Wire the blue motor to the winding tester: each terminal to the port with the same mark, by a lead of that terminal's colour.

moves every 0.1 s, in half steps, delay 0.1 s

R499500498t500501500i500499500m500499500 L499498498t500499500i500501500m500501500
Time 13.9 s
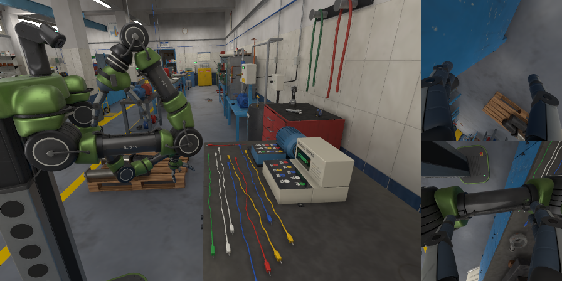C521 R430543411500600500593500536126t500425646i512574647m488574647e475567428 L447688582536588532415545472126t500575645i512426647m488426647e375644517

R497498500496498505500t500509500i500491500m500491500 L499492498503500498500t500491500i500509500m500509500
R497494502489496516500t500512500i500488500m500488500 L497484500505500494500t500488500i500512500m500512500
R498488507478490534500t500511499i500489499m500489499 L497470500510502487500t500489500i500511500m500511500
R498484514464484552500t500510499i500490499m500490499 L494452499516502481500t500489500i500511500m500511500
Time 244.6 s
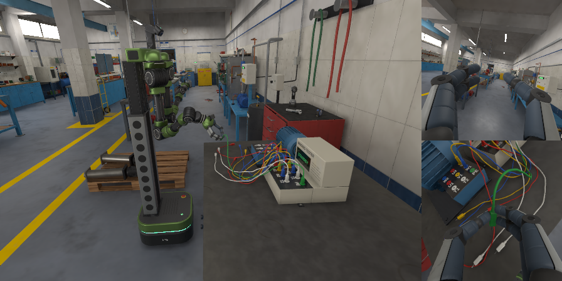C521 R518612560571557460441518421006t500490644i512513646m488513646e411623619 L427553849476458588597489521040t500529646i512472647m488472646e403623725

R641478454442478453500
R648494451442482456500
R654510449444488459500
R658528447449494468500
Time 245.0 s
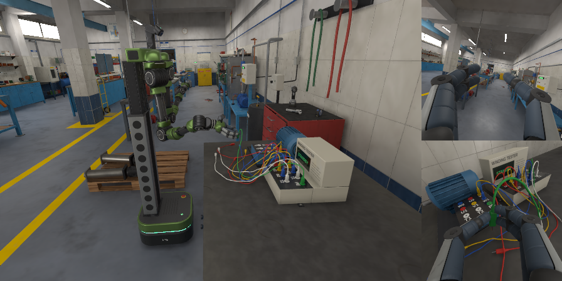C521 R542609553586524456453504412006t500490644i512513646m488513646e420622612 L427553849476458588597489521040t500529646i512472647m488472646e403623725

R655542446455498476500
R634550449465502486500
R606552458476502495500
R573544470t500518491i500485494m500486494
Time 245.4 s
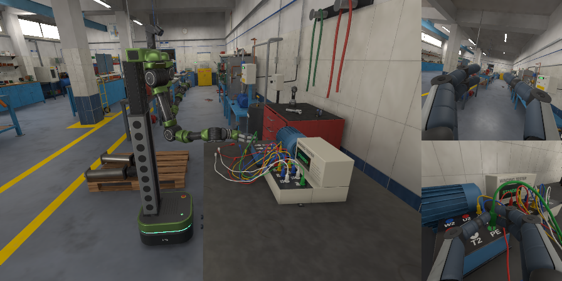C521 R564615545588505453453490412006t500490644i512513646m488513646e435619603 L428553848476458588597489521040t500529646i512472647m488472646e403623725

R546534481
R523520490498500504500
R509510496500500503500t500513494i500489496m500490496
Rt500512494i500490496
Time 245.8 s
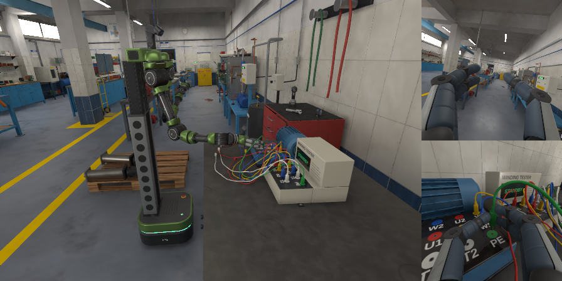C521 R570620542588505452453487413006t500490644i512513646m488513646e440616600 L427553848476458588597489521040t500529646i512472647m488472646e403623725

hold
hold
R497504500t500515493i500488495m500488495
R496510501t500516492i500487494m500487495
R496514501i500486494
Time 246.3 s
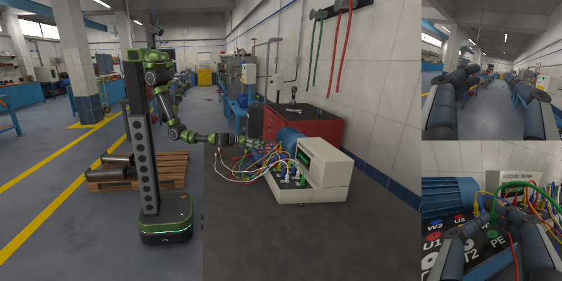C521 R570620542588505452453487413006t500490644i512513646m488513646e441616600 L427553848476458588597489521040t500529646i512472647m488472646e403623725

R496518501
R497518500502500499500t500516492
R497518500
hold
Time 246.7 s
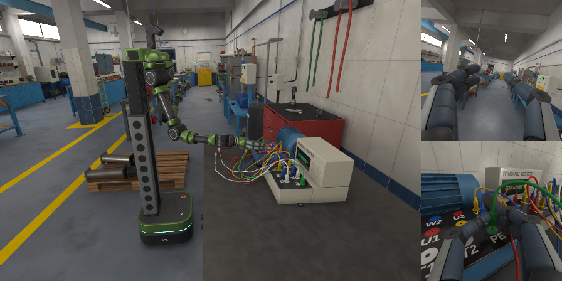C521 R570623542588505452453488413006t500490644i512513646m488513646e440616600 L427553848476458588597489521040t500529646i512472647m488472646e403623725

hold
Rt500519490i500484493m500484493
Rt500521489i500482492m500482492
R498502501t500523487i500480491m500481491
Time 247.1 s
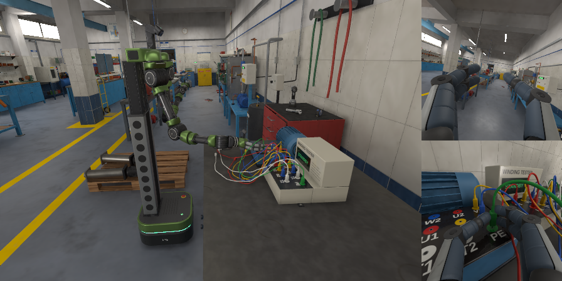C521 R570624542588505452453488413006t500490644i512513646m488513646e440616600 L427553848476458588597489521040t500529646i512472647m488472646e403623725

hold
R498504501t500524487m500480491
R498514501500500503500t500524486i500479490m500479490
R498524501501500504500
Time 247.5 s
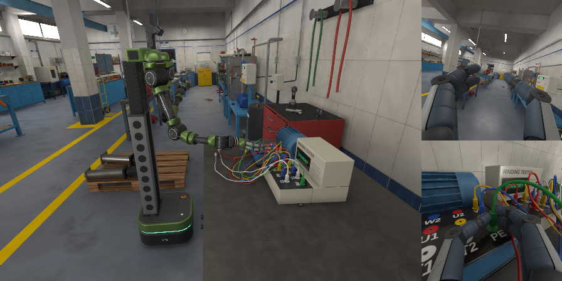C521 R570624542588505452453488413005t500491644i512513646m488514646e441616600 L427553848476458588597489521040t500529646i512472647m488472646e403623725

R498530501
R498534501502500506500
R500532500
R498532501
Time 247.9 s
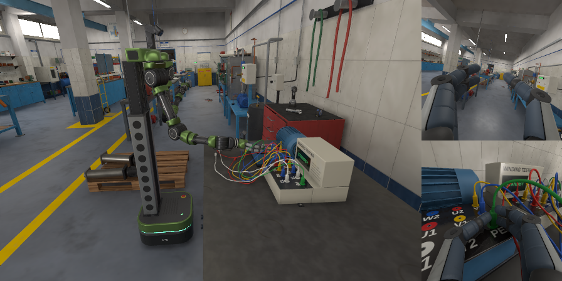C521 R570626542588505452453487413005t500491643i512513646m488514646e441616600 L427553849476458588597489521040t500529646i512472647m488472646e403623725

hold
hold
R497520500504500502500
R497508500504500499500
R497504500
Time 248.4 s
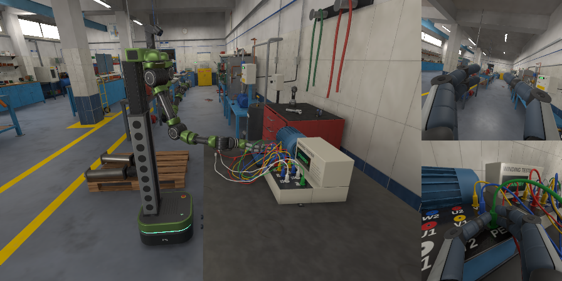C521 R570626542588505452453486413005t500491643i512513646m488514646e441616599 L427553849476459588597489521040t500529646i512472647m488472646e403623725

R496500501502500499500
R496500501
hold
hold
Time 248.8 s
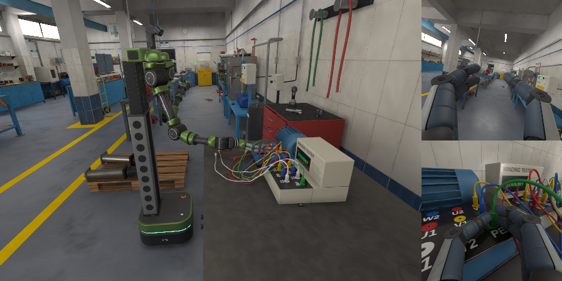C521 R570626542588505452453487413005t500491643i512513646m488514646e441616600 L427553848476458588597489521040t500529646i512472647m488472646e403623725

R497498500500500500500
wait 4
Rt500517490i500485493m500485493
Rt500499498i500499498m500499498
R497500500t500483502i500512501m500512501
Rt500480503i500515501m500515501
Rt500482502i500515501m500514501
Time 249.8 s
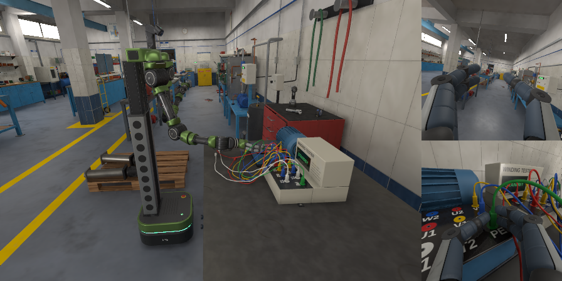C521 R570626542588505452453487413020t500482644i512519646m488519646e440616600 L427553848476458588597489521040t500529646i512472647m488472646e403623725

R498498501t500492500i500507500m500507500
Rt500498500i500502500m500502500
Rt500501500
hold
R496498501503500500500
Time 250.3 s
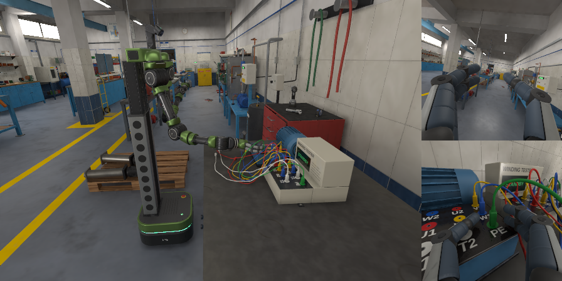C521 R570626542588505452453487413041t500471645i512528646m488529647e441616600 L427553848476458588597489521040t500529646i512472647m488472646e403623725

R483492508504500502500
R465486516508500504500
R444480525522500509500
R427474530536502515500
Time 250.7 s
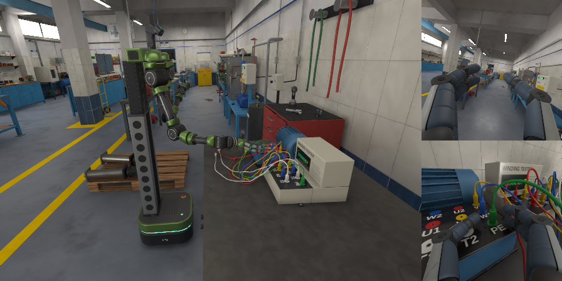C521 R566625544587509452453490412041t500471645i512528646m488529647e437618602 L427553848476458588597489521040t500529646i512472647m488472646e403623725

R422478529551506522500
R424484525559508528500
R426488518564514532500
R428490511565520536500
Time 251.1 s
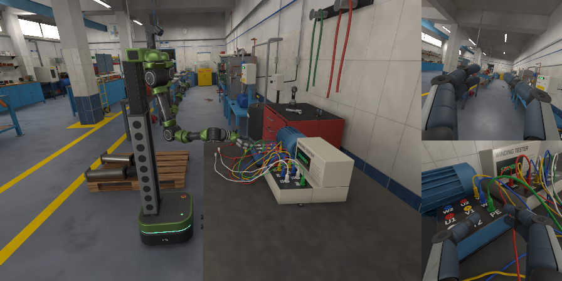C521 R554622548583535456450510414041t500471645i512528646m488529647e430620606 L427553849476458588597489521040t500529646i512472647m488472646e403623725

R431492505565526536500
R432492499566532538500
R432498493568540537500
R432502486569548538500
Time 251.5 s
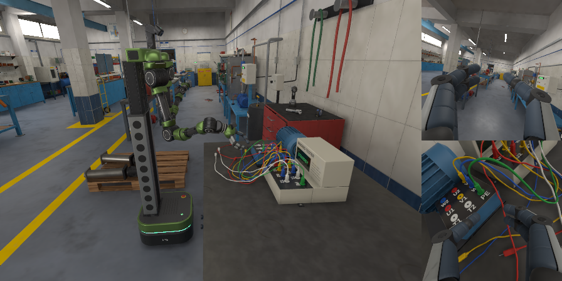C521 R543622548566565462434526430041t500471645i512528646m488529647e430620605 L427553848476458588597489521040t500529646i512472647m488472646e403623725

R435512484570554540500
R442518479570558540500
R452526479567562539500
R460534480564564539500
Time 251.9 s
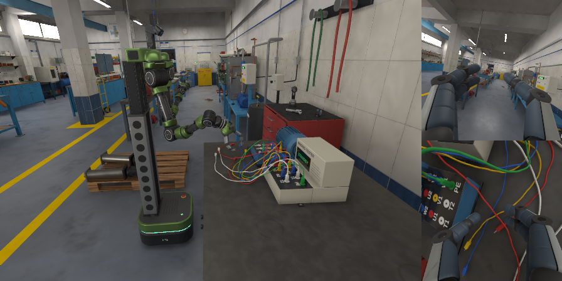C521 R534625546543586473414530459041t500471645i512528646m488529647e433619602 L427553848476458588597489521040t500529646i512472647m488472646e403623725

R471542482563566540500
R480546483563566540500
R489548486554558539500
R494544489546548535500
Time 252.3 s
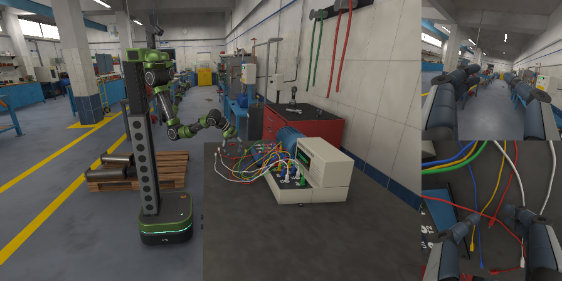C521 R529633543513599499401513505041t500471645i512528646m488529647e442614594 L427553848476458588597489521040t500529646i512472647m488472646e403623725

R497536492533534528500
R498524497522522519500
R497514500513512510500
R497506502506506505500
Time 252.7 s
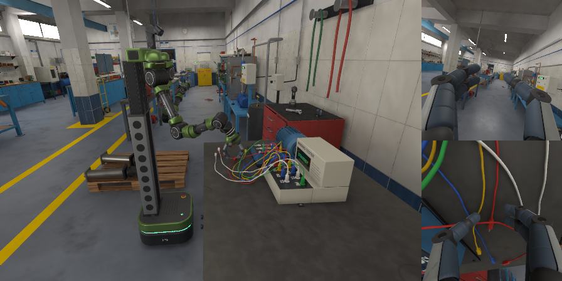C521 R529638543501599513402498522041t500471645i512528646m488529647e447611590 L427553848476458588597489521040t500529646i512472647m488472646e403623725

hold
hold
hold
R498508507t500502500i500498500m500497500
R497518512500502500500t500505500i500495500m500495500
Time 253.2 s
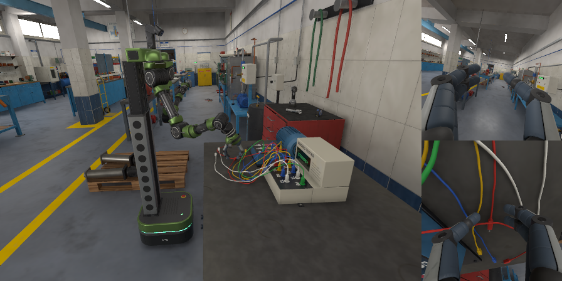C521 R529639543500599515403497523040t500471645i512528646m488528647e447611590 L427553848476458588597489521040t500529646i512472647m488472646e403623725

R499526518m500495500
R502528523t500504500i500495500m500495500
R509524528t500506498i500495499m500495499
R512518533t500502500i500498500m500498500
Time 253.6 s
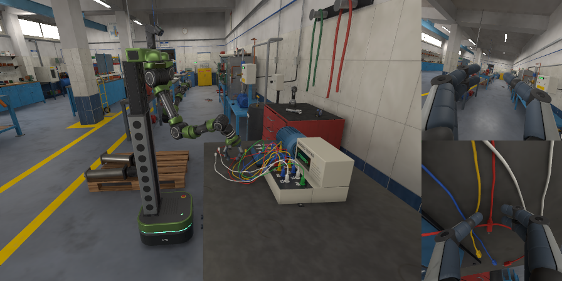C521 R529643546500599515403497524029t500476645i512523646m488523647e446612592 L427553848476458588597489521040t500529646i512472647m488472646e403623725

R515510536t500509497i500493498m500492498
R513506538t500498501i500501500m500501500
R512502533
R509502528t500496502i500503501
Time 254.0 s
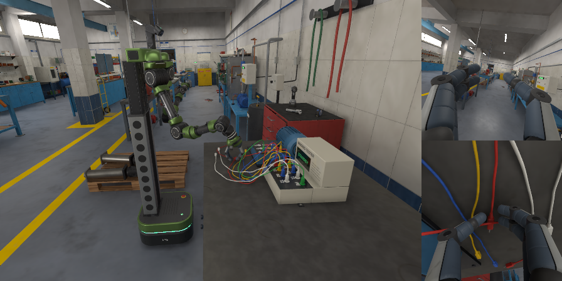C521 R531645550500599515403497524020t500482644i512519645m488518646e446613594 L427553848476458588597489521040t500529646i512472647m488472646e403623725

hold
hold
hold
hold
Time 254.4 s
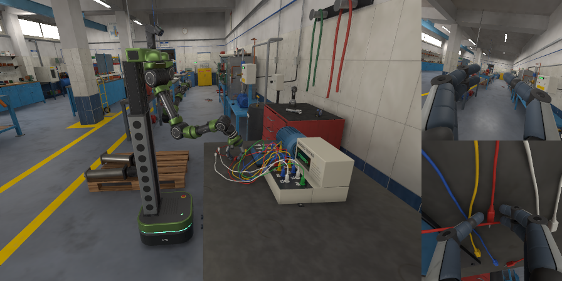C521 R532645554500599515403497524027t500478646i512522646m488521646e446613596 L427553848476458588597489521040t500529646i512472647m488472646e403623725

R498500501t500505500i500497501m500497501
R498502501i500496501m500496501
R500504503t500505500i500495500m500496500
Rt500505500i500494500m500494500
Rt500505500i500494500m500494500
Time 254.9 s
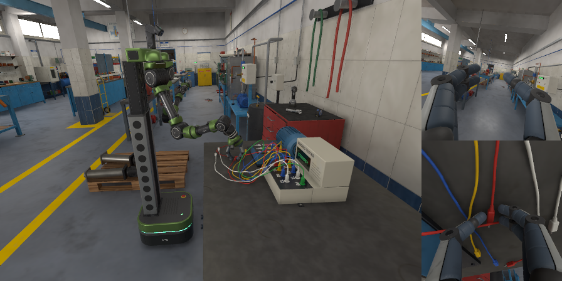C521 R533646554500599515403497524018t500483646i512518647m488518647e446613596 L427553848476458588597489521040t500529646i512472647m488472646e403623725

R500504500t500506500i500494500m500494500
Rt500506500i500494500m500494500
Rt500500499i500499500m500494500
R499504498500500500500t500506497i500494498m500495498
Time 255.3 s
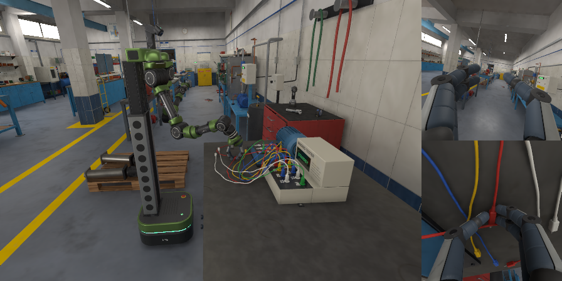C521 R533645554500599514403497524010t500487646i512515647m488513647e446613596 L427553849476458588597489521040t500529646i512472647m488472646e403623725

Rt500515493i500488495m500489495
Rt500522490i500482493m500484492
Rt500522489i500482493m500483492
hold
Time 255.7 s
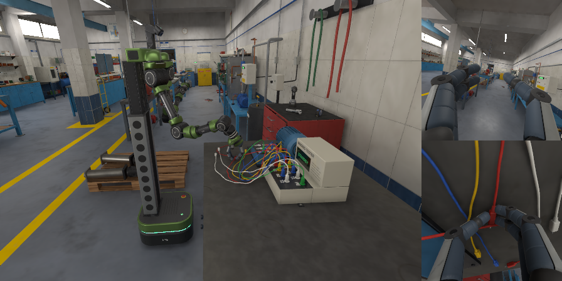C521 R533646554500599514403496524006t500489645i512513646m488512647e446613596 L427553849476458588597489521040t500529646i512472647m488472646e403623725

hold
R488494484492500493500
R479484466485496486500
R463462440469488476500
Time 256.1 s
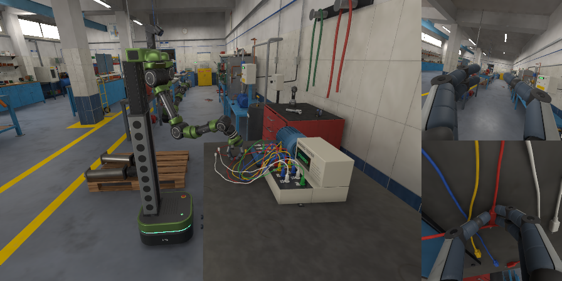C521 R532646553501599513403498524006t500490645i512513647m488512647e445614596 L427553849476458588597489521040t500529646i512472647m488472646e403623725

R456438428453478468500
R459416433440466463500
R476402451432458463500
R497396472429454466500
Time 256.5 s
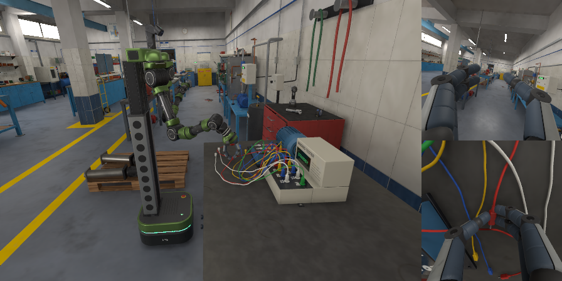C521 R527636542519598489402519509006t500490645i512513647m488512647e435618599 L427553848476458588597489521040t500529646i512472647m488472646e403623725

R516394488428452467500
R534396502426452468500
R548398514427452470500
R562408526428452471500
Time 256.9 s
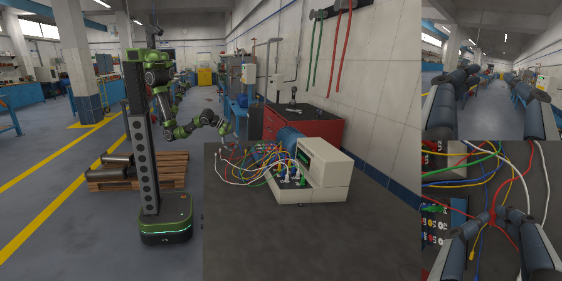C521 R531619539542582461410533472006t500490645i512513647m488512647e431620603 L427553848476458588597489521040t500529646i512472647m488472646e403623725

R578416537427452473500
R590432547427454473500
R604446555428456474500
R614466559429458476500
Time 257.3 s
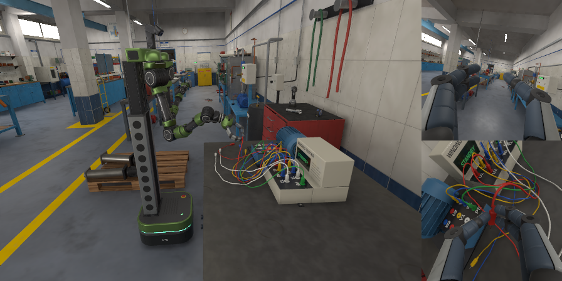C521 R544606544565555447426528438006t500490645i512513647m488512647e431620606 L427553848476458588597489521040t500529646i512472647m488472646e403623725

R626484561430460477500
R636506558432464479500
R643524550434468482500
R649548538439474488500
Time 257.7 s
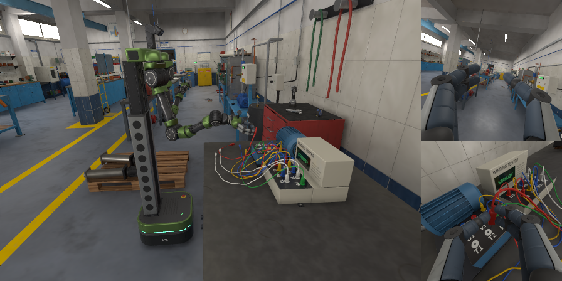C521 R565603554581526448444508417006t500490645i512513647m488512647e438618605 L427553849476458588597489521040t500529646i512472647m488472646e403623725

R647566522445480496500
R628574507457486502500
R599570495470490507500
R566556491484494509500
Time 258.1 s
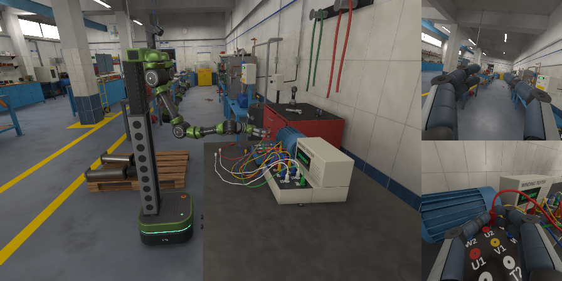C521 R587613557587509451453484413006t500490645i512513647m488512647e453612602 L427553848476458588597489521040t500529646i512472647m488472646e403623725

R539538488492498509500
R518522491
R509510496
hold
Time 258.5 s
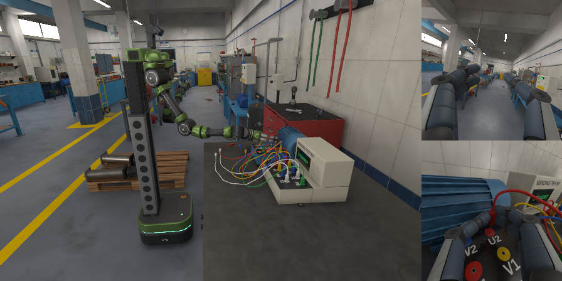C521 R594619556587510452455478413006t500490645i512513647m488512647e458608600 L427553848476458588597489521040t500529646i512472647m488472646e403623725

hold
hold
R497498500
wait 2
R497504500503500500500t500525486i500479490m500479490
R494508499506500501500t500526485i500478490m500478489
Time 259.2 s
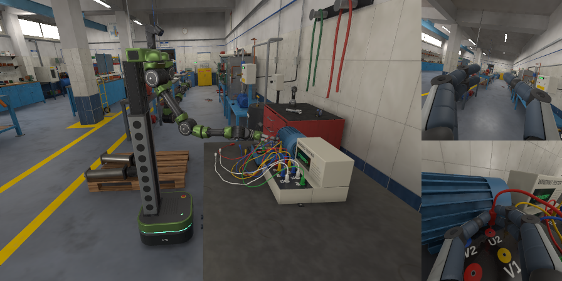C521 R595620556587510452455478413006t500490645i512513647m488512647e458608600 L427553848476458588597489521040t500529646i512472647m488472646e403623725

R494514499
R494516499
R497518500
R497516500
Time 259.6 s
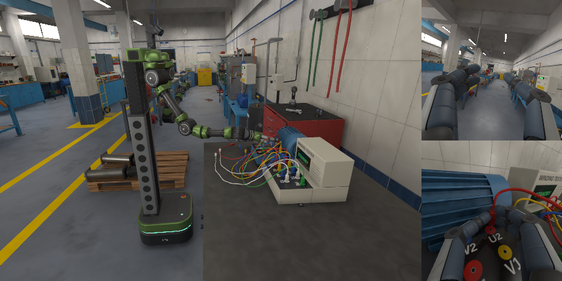C521 R594622556587512452455479413005t500490645i512513647m488512647e458608600 L427553848476458588597489521040t500529646i512472647m488472646e403623725

hold
hold
R497506500
hold
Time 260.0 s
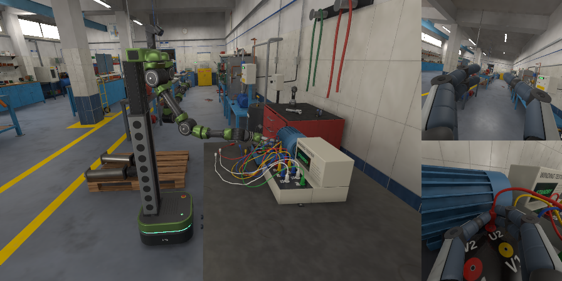C521 R594623556587511452455479413005t500490645i512513647m488512647e458608599 L427553849476458588597489521040t500529646i512472647m488472646e403623725

hold
hold
R498514501501498502500t500527484i500477489m500477488
R498524501502498503500
R500532500502500506500
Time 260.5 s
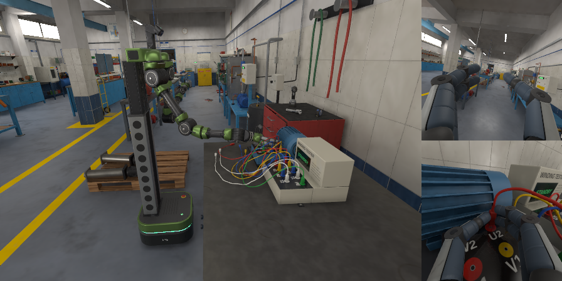C521 R595624556587511453455479413005t500490644i512513647m488512647e458608599 L427553849476458588597489521040t500529646i512472647m488472646e403623725

R500532500502500506500
R498534501
R498534501
hold
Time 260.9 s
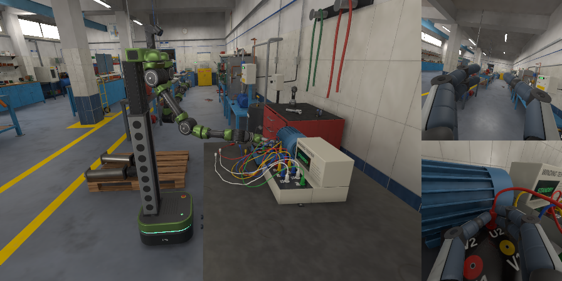C521 R595626556587512453456479413005t500491644i512513647m488512647e459607599 L427553849476459588597489521040t500529646i512472647m488472646e403623725

hold
R499514498503500500500
R497504500502500499500
R497498500
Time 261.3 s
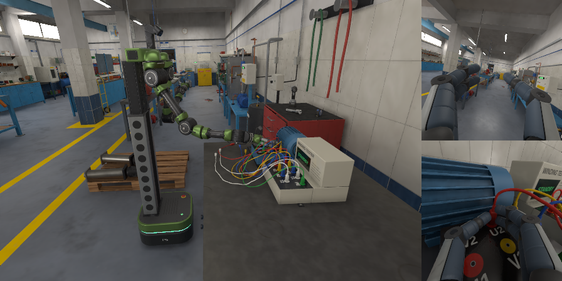C521 R595626556587512453455479413005t500491644i512513647m488512647e459607599 L427553849476459588597489521040t500529646i512472647m488472646e403623725

R497494500
hold
R497494500
hold
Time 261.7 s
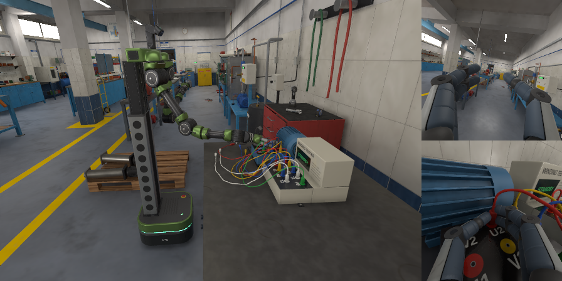C521 R595626556587512453455479413005t500491644i512513647m488512647e458608599 L428553848476458588597489521040t500529646i512472647m488472646e403623725

hold
Rt500526485
R497496500t500516491i500485493m500485492
Rt500497499i500502498m500502498
Rt500482501i500514500m500514499
Rt500480501i500516500m500516500
Rm500514501
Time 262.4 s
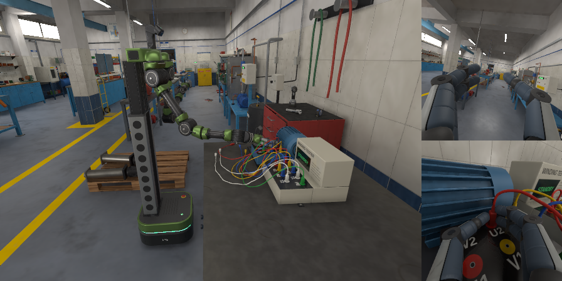C521 R595625556587512453455480413022t500480645i512520646m488519646e458608599 L427553848476458588597489521040t500529646i512472647m488472646e403623725

Rt500494500i500506500m500506500
Ri500501500
hold
hold
R494498502
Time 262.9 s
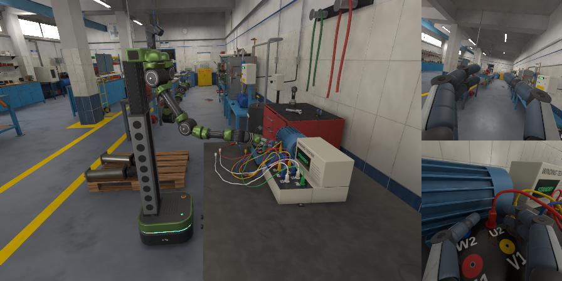C521 R594626556587512453456480413041t500470645i512528646m488528646e458608599 L427553848476458588597489521040t500529646i512472647m488472646e403623725

R478492511502498499500
R461484522506498501500
R440470533521498504500
R426460541537502510500
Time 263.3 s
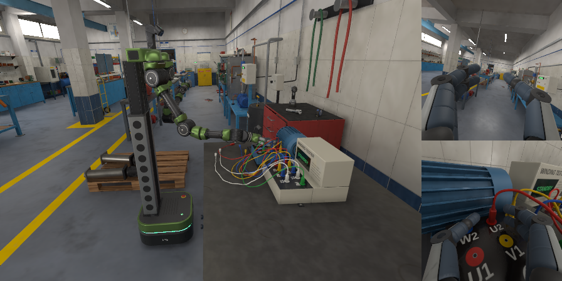C521 R591624558588513454456481412041t500470645i512528646m488528646e456610600 L427553848476458588597489521040t500529646i512472647m488472646e403623725

R419460546550506517500
R421466545558510521500
R425474544564512525500
R428480541566516528500
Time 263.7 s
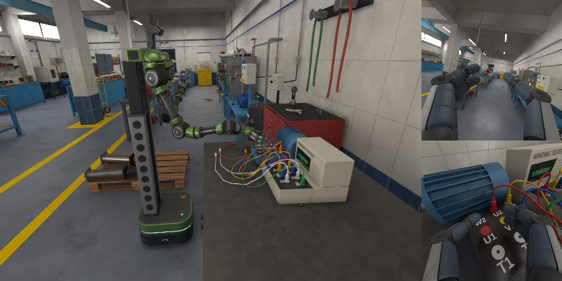C521 R578619565583536458454504411041t500470645i512528646m488528646e445616605 L427553849476458588597489521040t500529646i512472647m488472646e403623725

R430484540567520532500
R430488540566526535500
R432498539567532539500
R434512539570536543500
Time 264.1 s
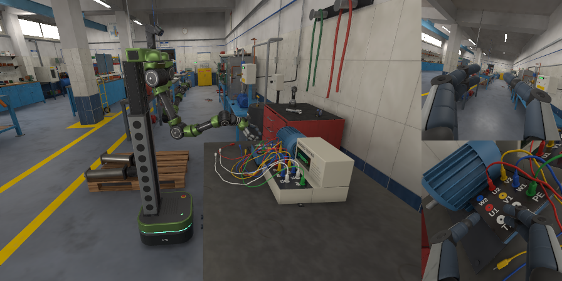C521 R567618572569564467440524423041t500470645i512528646m488528646e442617606 L427553848476458588597489521040t500529646i512472647m488472646e403623725

R442530539569542545500
R449544538567544549500
R459552538564548552500
R468556534562552553500
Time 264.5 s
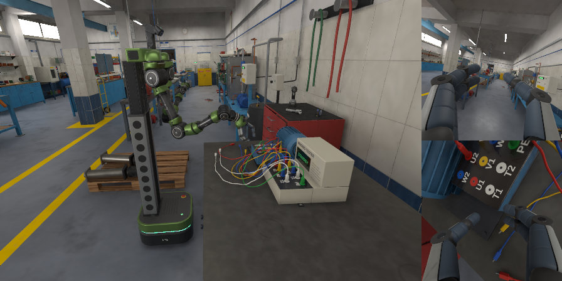C521 R558624578543589482418529450041t500470645i512528646m488528646e446616606 L427553849476458588597489521040t500529646i512472647m488472646e403623725

R476558525558556554500
R484560515554558555500
R489554506544552549500
R494548502535544544500
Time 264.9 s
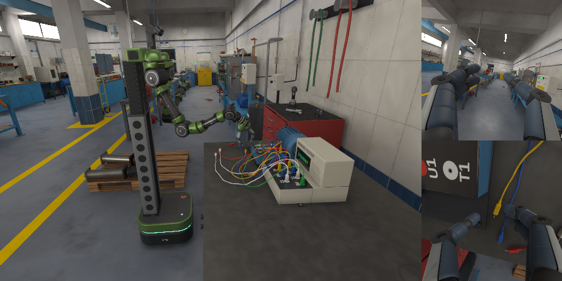C521 R554634582512599503402512485041t500470645i512528646m488528646e454611604 L427553849476458588597489521040t500529646i512472647m488472646e403623725

R497536500524530532500
R499524498514520522500
R497512500507510512500
hold
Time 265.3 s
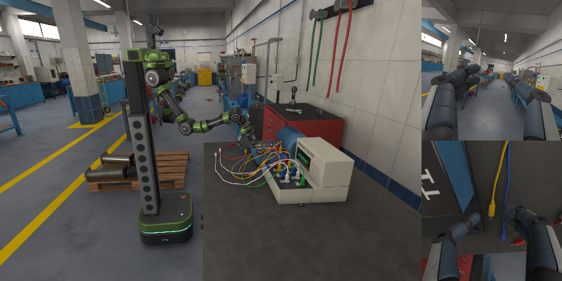C521 R554639582498599513400498499041t500470645i512528646m488528646e459608602 L427553848476458588597489521040t500529646i512472647m488472646e403623725

R498500501501502502500
R498500501
hold
hold
R497506500t500507500i500492500m500492500
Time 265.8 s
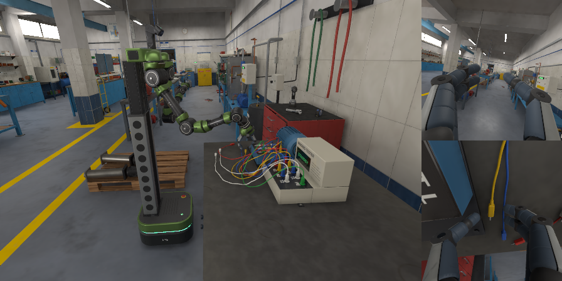C521 R554640582497599514400497500041t500470645i512528646m488528646e459608602 L427553848476458588597489521040t500529646i512472647m488472646e403623725

R496514501t500511500i500489500m500489500
R496516501t500511500i500490500m500490500
R496514501t500506499i500495499m500495499
R498512501t500501500i500498500m500498500
